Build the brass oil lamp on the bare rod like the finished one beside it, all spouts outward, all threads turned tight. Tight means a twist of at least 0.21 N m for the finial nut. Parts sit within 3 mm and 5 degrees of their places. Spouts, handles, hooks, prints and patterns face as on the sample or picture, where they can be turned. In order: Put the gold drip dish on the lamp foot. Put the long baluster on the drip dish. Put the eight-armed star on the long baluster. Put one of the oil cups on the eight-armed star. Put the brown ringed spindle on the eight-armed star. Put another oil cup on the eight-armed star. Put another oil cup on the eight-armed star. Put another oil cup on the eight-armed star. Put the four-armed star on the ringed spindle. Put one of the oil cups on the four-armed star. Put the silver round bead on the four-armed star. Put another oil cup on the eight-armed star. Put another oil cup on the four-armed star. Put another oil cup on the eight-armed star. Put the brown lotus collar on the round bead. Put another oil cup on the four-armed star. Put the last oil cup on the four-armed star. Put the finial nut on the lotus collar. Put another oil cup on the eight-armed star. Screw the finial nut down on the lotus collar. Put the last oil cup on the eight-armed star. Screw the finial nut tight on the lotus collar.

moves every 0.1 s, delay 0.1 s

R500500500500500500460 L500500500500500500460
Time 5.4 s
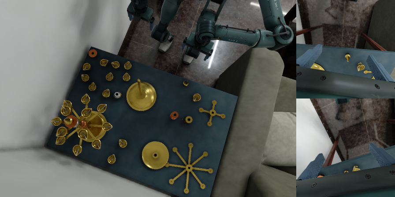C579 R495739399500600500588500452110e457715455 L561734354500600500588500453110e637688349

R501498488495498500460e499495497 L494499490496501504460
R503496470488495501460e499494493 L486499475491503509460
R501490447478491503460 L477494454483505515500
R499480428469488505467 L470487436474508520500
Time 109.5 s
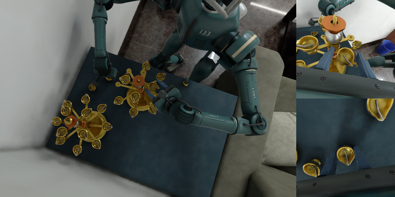C579 R449772336500600499404501528040e454703409 L508710306447552567579501562054e610702262

R508457497 L523478490499504499500
R515450496e503474499 L534487494498507499500
R521446495e505471497 L544500501498511499500
R524445495 L550514508498513499500e533503506
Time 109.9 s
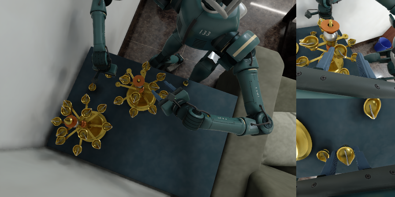C579 R453756335500600499404501528040e454696410 L518703303452554569582501557054e615701263

R526448494 L550523514498513498487e533506507
R528448494 L545533517497514498500e529511507
R529448493 L538543518497515499500e524511507
R530451493 L531548517497514499500
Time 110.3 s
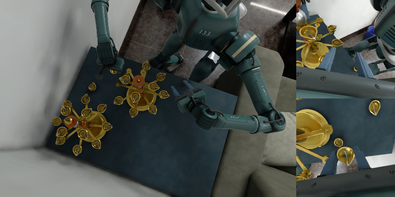C579 R465732332500600499404501528040e457684407 L539713308467558575592501540044e629704265

R532451492 L526551516497514498500
R537456491 L523552515497514499500
R542462490 L521553515497514499500
R545474490 L518551515497512499500
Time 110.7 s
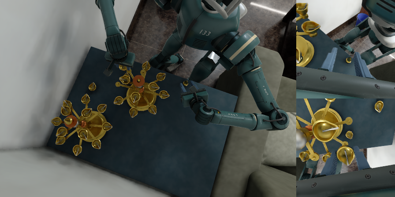C579 R479711329500600499404501528040e464673400 L551735315484561577598501520041e635709267

R544491490 L513545513497510500500
R533505492500499499500 L508534510498508500500
R518512495 L504524507e495505499
R507511498 L501513504e498499499
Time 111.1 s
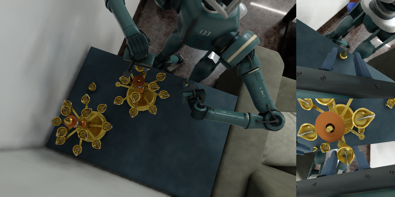C579 R498706325501600499404501527040e470668392 L557755321497564577600501503041e633715267

Le499500500
hold
L500500500
hold
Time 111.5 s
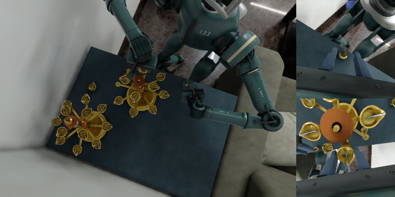C579 R499708324501600499404501527040e470669392 L557757322497564577600501503041e633715267

hold
R499505500 L499508503
R499509500 L499518506
R499511500 L500526509
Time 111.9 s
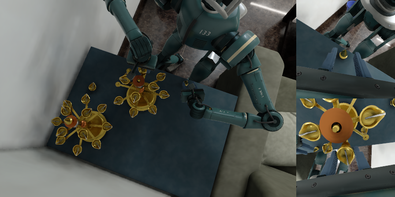C579 R499709324501600499404501527040e470669392 L557759322497564577600501503041e633715267

R500509500 L500528510
R500505500 L499526510
L500522508
L500518506
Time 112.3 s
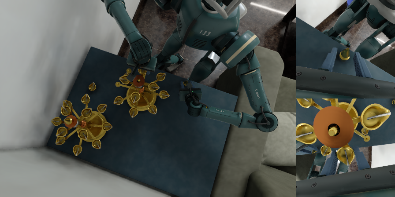C579 R498713324501600499404501527040e469671392 L557770327497564577600501503041e630720267

R500500500 L500514505
L500508503
hold
hold
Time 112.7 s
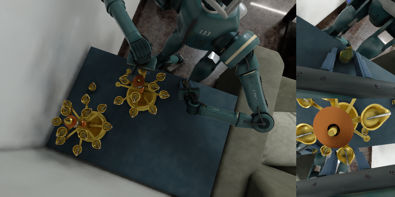C579 R498713324501600499404501527040e468671392 L557777329497564577600501503041e629722267

hold
R500500500500500500514 L500500500500501500460
hold
hold
hold
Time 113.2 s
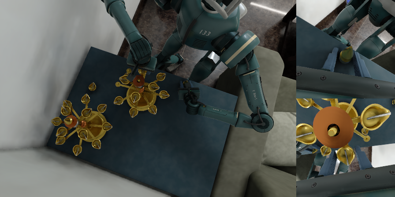C579 R498713324501600499404501527054e468671392 L557777329498564577600501503029e629722267

hold
hold
R500495500 L500494499e501495499
R500486500 L500484499e502489498
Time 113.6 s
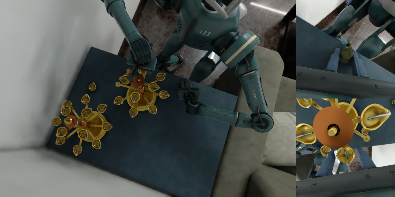C579 R498713324501600499404501527054e468671392 L557777329497564577600501503028e629722267

R497478503501505500500 L496470497500494500500e509485500
R491473507503514499500 L489457492500484500500
R482478512505523498500 L482449485500473500500
R472491517507531497500 L476447479500465500500
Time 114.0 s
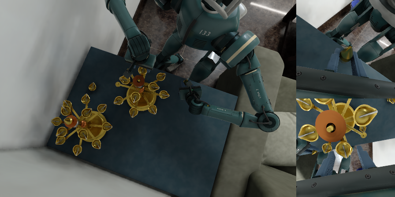C579 R496705326502600501407501536054e470667393 L554764327489565576599501514027e633716267

R467507520509537494500e489502519 L472446474501459500500
R469522520508539492500 L470447472501458500500
R475532516507539492500 L471449471500459500500
R481537512506537492500 L472453473500462500500
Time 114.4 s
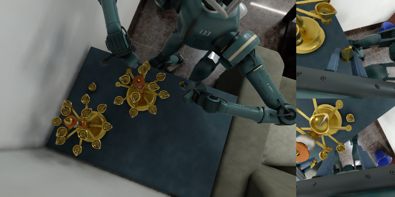C579 R482708335516598509444501583054e464671403 L541738315445565553570501572027e646706273

R486538508504536492500 L473455475501463500500
R490538506502535491500 L474456478501464500500
R491539504501535491500 L474455480501464500500
R492540502499535491500 L473454484501464500500e449473482
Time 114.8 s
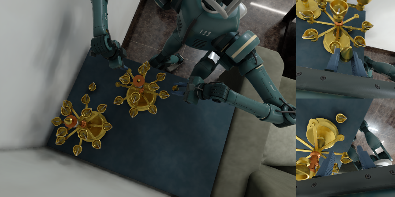C579 R477725338533594501496500600054e457680413 L530718304426565516522501597027e636702268

R493543501498537490500 L471452487500461501500e435460485
R494544500496538490500 L468453494500460501500e423449494
R494544499495539491500e495519534 L466456501501460500500
R495543498494537492500e497516531 L462461507501460500500e416433529
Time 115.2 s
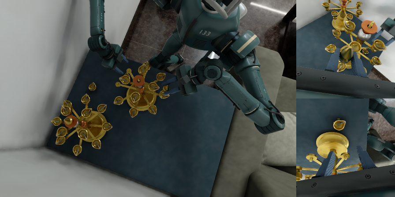C579 R474744338541588476551500586054e454690427 L517698300428564474466500594027e604680266

R496541496493534493500 L457469512500459500500e425427550
R499535495494526495500 L457481513499462500500e433442558
R501525496497514498500 L462497513499469500500e445464554
R501514496499505500500 L473511508500479501500e462482538
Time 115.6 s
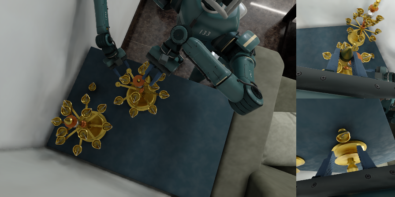C579 R472759337534582453582499558054e453694434 L501686305451564441424500565027e580659283

R500506498 L487518504500490501500e480496517
L495516501501497500500
L499509499
L500503500
